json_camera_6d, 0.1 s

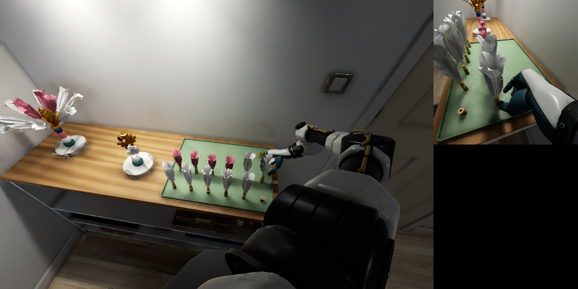R 228 120 830, -37 87 31, -73 -49 48, 11, tips 15 29 125, 15 65 126, 6 43 74, -10 41 66, -21 39 60. Base. Head -46 46. Camera 1551, 0 -69 -72
{"arm": {"position": [0.228, 0.120, 0.830], "rotation": [-0.568, 0.053, -0.821, -0.733, -0.486, 0.476], "gripper": 0.011, "thumb": [0.015, 0.029, 0.125], "index": [0.015, 0.065, 0.126], "middle": [0.006, 0.043, 0.074], "ring": [-0.010, 0.041, 0.066], "little": [-0.021, 0.039, 0.060]}, "base": [0.000, 0.000, 0.000], "head": [-0.798, 0.799]}

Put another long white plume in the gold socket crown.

{"arm": {"position": [0.220, 0.138, 0.835], "rotation": [-0.568, 0.053, -0.821, -0.733, -0.486, 0.476], "gripper": 0.010, "thumb": [0.014, 0.029, 0.124], "index": [0.015, 0.065, 0.125], "middle": [0.006, 0.043, 0.074], "ring": [-0.010, 0.041, 0.066], "little": [-0.021, 0.039, 0.060]}, "base": [0.000, 0.000, 0.001], "head": [-0.796, 0.799]}
